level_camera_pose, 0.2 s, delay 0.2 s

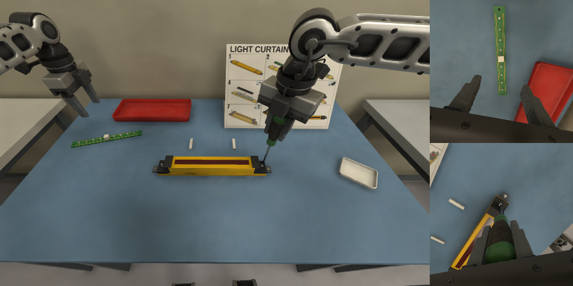R 151 290 292, 0 100 -1, 73 -1 -68, 29. L -401 318 437, 0 100 0, 0 0 100, 63. Base. Head -2 49. Camera 470, 0 75 66, 100 0 0
R538573323500600499573499432029 L400579359500600500500500600063 B500500500 E500500

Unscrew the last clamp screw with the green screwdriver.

R537573323500600500489500401019
